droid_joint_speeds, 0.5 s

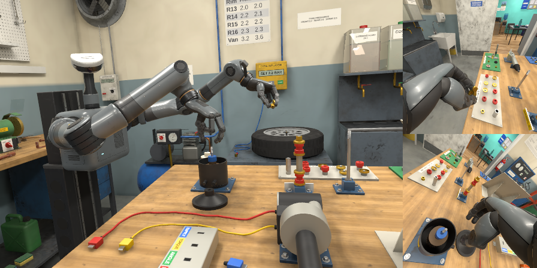R joints 76 56 -40 89 -121 97 -129, 620 -136 187, -1 1 -100, 98 -20 -1, 40, tips 17 18 124, 26 75 125, 6 75 125, -13 40 67. L joints 86 42 -35 49 -128 73 -115, 800 150 266, 33 -46 -82, -81 -59 0, 8, tips 16 -32 123, 25 -59 125, 6 -55 125, -14 -43 56. Torso joints 571. Base. Camera 901 -1044 374, -32 93 -18, 95 31 -7

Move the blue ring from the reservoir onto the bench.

[0.07, -0.15, -0.08, 0.01, -0.04, 0.03, 0.10, 0.58, 0.000, 0.000, 0.000, 0.000, 0.000, 0.000, 0.000, 0.000, 0.000, 0.000, 0.000, 0.000, 0.02, -0.01, 0.00, -0.03, 0.00, 0.01, -0.01, 1.00, 0.000, 0.000, 0.000, 0.000, 0.000, 0.000, 0.000, 0.000, 0.000, 0.000, 0.000, 0.000, -0.009, 0.000, 0.000, 0.000]
